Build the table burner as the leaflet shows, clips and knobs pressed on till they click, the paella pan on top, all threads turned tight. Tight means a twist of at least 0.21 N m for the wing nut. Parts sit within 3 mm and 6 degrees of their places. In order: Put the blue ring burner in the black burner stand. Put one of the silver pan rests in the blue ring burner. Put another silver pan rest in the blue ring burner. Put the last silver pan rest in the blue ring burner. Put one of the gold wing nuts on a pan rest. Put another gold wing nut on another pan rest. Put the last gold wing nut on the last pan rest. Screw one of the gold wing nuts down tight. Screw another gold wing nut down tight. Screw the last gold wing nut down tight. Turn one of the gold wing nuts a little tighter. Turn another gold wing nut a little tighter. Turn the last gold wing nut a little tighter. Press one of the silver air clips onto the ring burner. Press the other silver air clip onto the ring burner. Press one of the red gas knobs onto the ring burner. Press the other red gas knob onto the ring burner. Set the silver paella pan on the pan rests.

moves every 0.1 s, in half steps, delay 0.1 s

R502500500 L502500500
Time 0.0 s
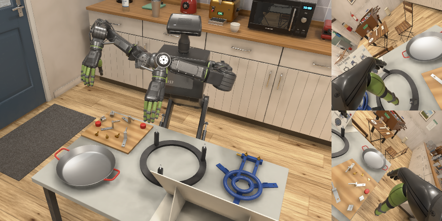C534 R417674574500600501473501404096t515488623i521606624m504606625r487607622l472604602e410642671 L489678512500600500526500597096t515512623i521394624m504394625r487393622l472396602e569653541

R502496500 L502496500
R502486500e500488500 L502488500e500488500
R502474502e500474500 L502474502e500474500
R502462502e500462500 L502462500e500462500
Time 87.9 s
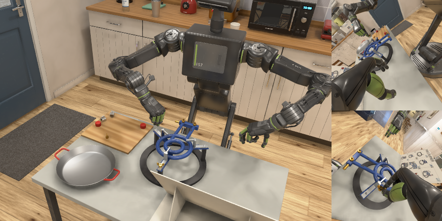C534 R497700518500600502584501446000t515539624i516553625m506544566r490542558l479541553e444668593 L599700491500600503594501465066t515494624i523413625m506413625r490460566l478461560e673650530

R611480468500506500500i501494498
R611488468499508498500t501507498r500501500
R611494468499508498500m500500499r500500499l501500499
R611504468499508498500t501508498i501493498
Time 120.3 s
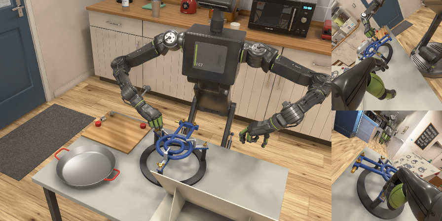C534 R497715528531594487572468438000t521544580i517552625m506543575r490540566l478539560e442677619 L599700491500600503594501465066t515494624i523413625m506413625r490460566l478461560e673650530

R492500491i500496499
R491500494i501494498
R490500495
R488500496i501494498
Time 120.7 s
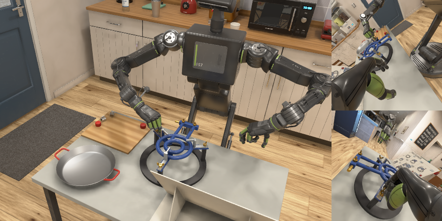C534 R496715526531594487572468438000t521544580i516553626m506543575r490540566l478539560e443678617 L599700491500600503594501465066t515494624i523413625m506413625r490460566l478461560e673650530

R489500498i501493498
R490500499i500497499
R489500502i500500501
R489502502
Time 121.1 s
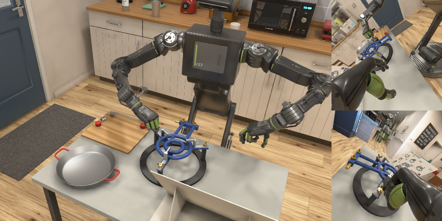C534 R493715525531594487572468438000t521544580i517546624m506543575r490540566l478539560e443678616 L599700491500600503594501465066t515494624i523413625m506413625r490460566l478461560e673650530

R489502505
R489500505i500501500
R490498507i500501501
R492500510
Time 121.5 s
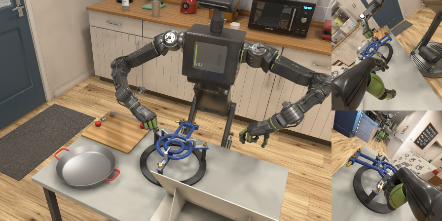C534 R491716525531594487572468438000t521544580i517547624m506543575r490540566l478539560e443677617 L599700491500600503594501465066t515494624i523413625m506413625r490460566l478461560e673650530

R495500510
R498500511
R499500513
R499500513
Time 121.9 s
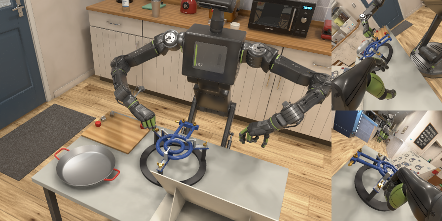C534 R490715527531594487572468438000t521544580i517548625m506543575r490540566l478539560e442676619 L599700491500600503594501465066t515494624i523413625m506413625r490460566l478461560e673650530

R500500512
R503500512
R506500513
R505500511
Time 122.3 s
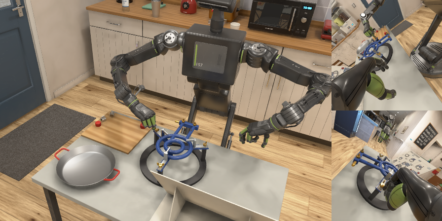C534 R490715529531594487572468438000t521544580i517548625m506543575r490540566l478539560e441676622 L599700491500600503594501465066t515494624i523413625m506413625r490460566l478461560e673650530

R509502511i500499500
R512502511
R512500511
R514500510
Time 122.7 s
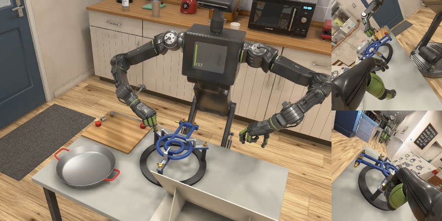C534 R491715531531594486571468438000t521544580i517547624m506543575r490540566l478539560e441675623 L599700491500600503594501465066t515494624i523413625m506413625r490460566l478461560e673650530

R516500506
R517500503
R516500502
R514500500i499503501
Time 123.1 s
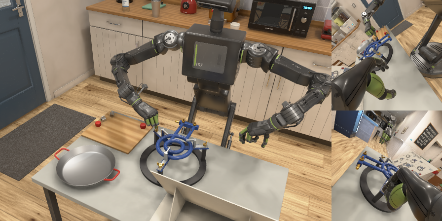C534 R493715532531594487571468438000t521544580i518545624m506543575r490540566l478539560e441675624 L599700491500600503594501465066t515494624i523413625m506413625r490460566l478461560e673650530

R513500498
R511500495i499504501
R510500493i499505502
R511500491
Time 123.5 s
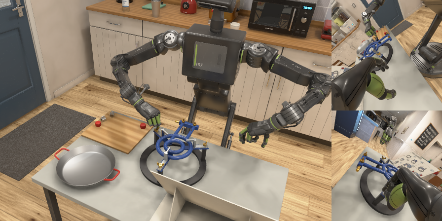C534 R495715532531594487572468438000t521544580i518545623m506543575r490540566l478539560e442676623 L599700491500600503594501465066t515494624i523413625m506413625r490460566l478461560e673650530

R510500489i499505502
R504500488i498507502
R501500487
R498500487i499507502
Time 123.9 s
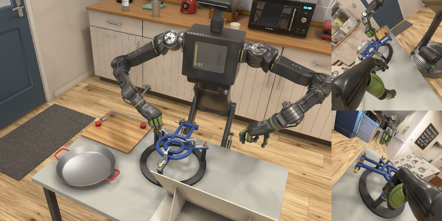C534 R497715530531594487572468438000t521544580i517546624m506543575r490540566l478539560e442677620 L599700491500600503594501465066t515494624i523413625m506413625r490460566l478461560e673650530

R497500488
R495500489
R493500490i498506502
R491500489
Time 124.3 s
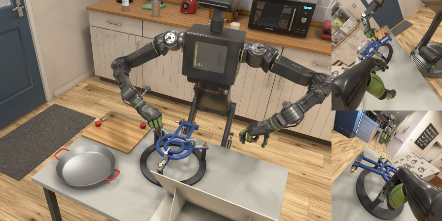C534 R497715527531594487572468438000t521544580i517549625m506543575r490540566l478539560e443678618 L599700491500600503594501465066t515494624i523413625m506413625r490460566l478461560e673650530

R489500490
R488500493i499500500
R489500498i500498499
R490500499i500497499
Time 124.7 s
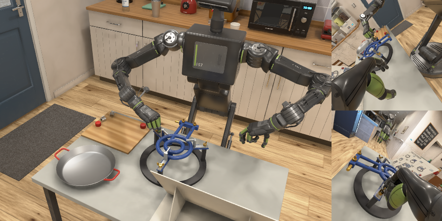C534 R495715525531594487572468438000t521544580i516554626m506543575r490540566l478539560e443678617 L599700491500600503594501465066t515494624i523413625m506413625r490460566l478461560e673650530

R490500499i500496499
R488500500e496492501
R488500503i500496499
R489500505i500497499
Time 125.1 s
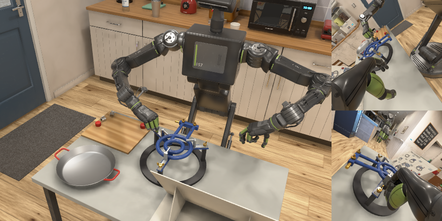C534 R493715525531594487572468438000t521544580i517551626m506543575r490540566l478539560e443678617 L599700491500600503594501465066t515494624i523413625m506413625r490460566l478461560e673650530

R490502507i500498499
R491502508
R492500510
R495498510
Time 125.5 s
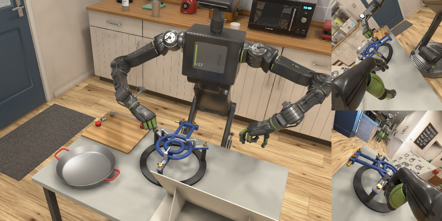C534 R491716526531594487572468438000t521544580i517548624m506543575r490540566l478539560e442677618 L599700491500600503594501465066t515494624i523413625m506413625r490460566l478461560e673650530

R498500511
R499500513
R499500513
hold
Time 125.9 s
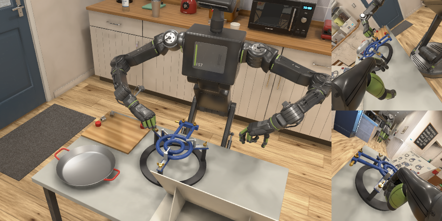C534 R490715528531594487572468438000t521544580i517548624m506543575r490540566l478539560e442676620 L599700491500600503594501465066t515494624i523413625m506413625r490460566l478461560e673650530

hold
hold
R501500504
R503500508
R505500511
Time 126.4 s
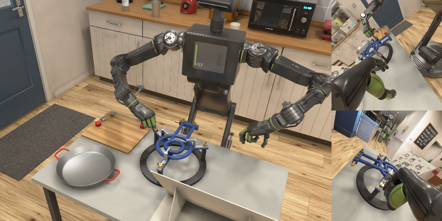C534 R489715529531594487572468438000t521544580i517548624m506543575r490540566l478539560e441675621 L599700491500600503594501465066t515494624i523413625m506413625r490460566l478461560e673650530

R505500511
R507500510i499503501
R508500509i500499500
R511500510i499503501
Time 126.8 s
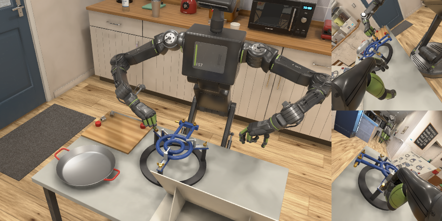C534 R490715531531594487572468438000t521544580i517548624m506543575r490540566l478539560e441675623 L599700491500600503594501465066t515494624i523413625m506413625r490460566l478461560e673650530

R515500509500498500500i500501501
R517502508i500499500
R517502508
R517500503
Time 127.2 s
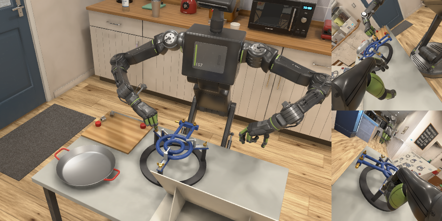C534 R492715532530594487572468438000t521544580i517547624m506543575r490540566l478539560e441675624 L599700491500600503594501465066t515494624i523413625m506413625r490460566l478461560e673650530

R514500500
R513500498i500503501
R512500497i499504501
R511500495
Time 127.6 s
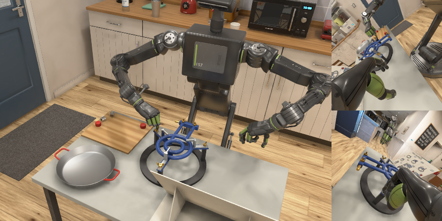C534 R495716532530594487572468438000t521544580i518545623m506543575r490540566l478539560e441675623 L599700491500600503594501465066t515494624i523413625m506413625r490460566l478461560e673650530

R509500492i499506502
R508500490
R507500488
R504500488i499506502
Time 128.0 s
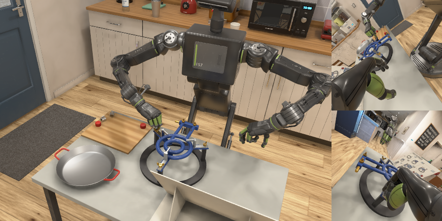C534 R497716531531594487572468438000t521544580i518545623m506543575r490540566l478539560e442676621 L599700491500600503594501465066t515494624i523413625m506413625r490460566l478461560e673650530

R501500487
R497500488i499506502
R495500489i499506502
R495500489i499506501
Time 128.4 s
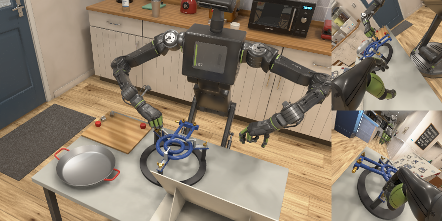C534 R497716528531594487572468438000t521544580i517548624m506543575r490540566l478539560e443677619 L599700491500600503594501465066t515494624i523413625m506413625r490460566l478461560e673650530

R493500490
R490500492i499500500
R488500493i500495499
R490500495i501493498
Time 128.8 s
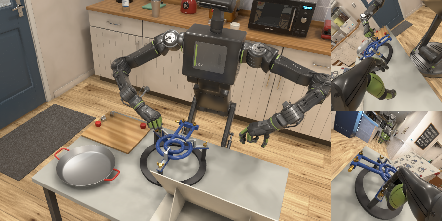C534 R496716526531594487572468438000t521544580i516554626m506543575r490540566l478539560e443678617 L599700491500600503594501465066t515494624i523413625m506413625r490460566l478461560e673650530

R491500497i501493498
R490500499i501493498
R489500502i501493498
R488500503i500498500
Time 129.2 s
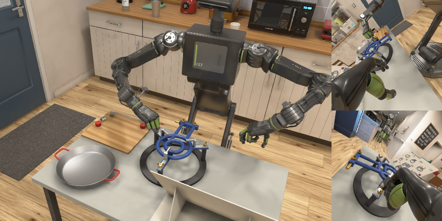C534 R494715525531594487572468438000t521544580i517548624m506543575r490540566l478539560e443678616 L599700491500600503594501465066t515494624i523413625m506413625r490460566l478461560e673650530

R488500503i500502501
R489500505i500502501
R492500505i500502501
R493500507
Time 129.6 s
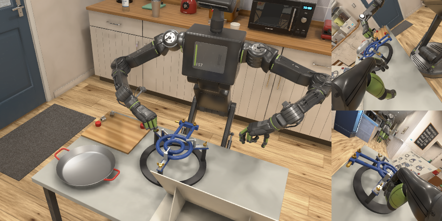C534 R491715525531594487572468438000t521544580i518547624m506543575r490540566l478539560e443677617 L599700491500600503594501465066t515494624i523413625m506413625r490460566l478461560e673650530

R492500510
R494500513
R497500514
R499500513
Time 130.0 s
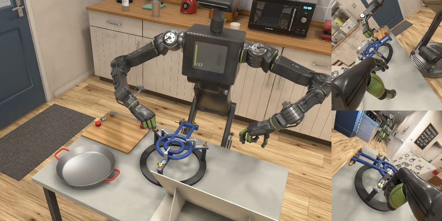C534 R490715527530594487572468438000t521544580i518547624m506543575r490540566l478539560e442677619 L599700491500600503594501465066t515494624i523413625m506413625r490460566l478461560e673650530

R500500512
R503500512
R505500511
R507500510
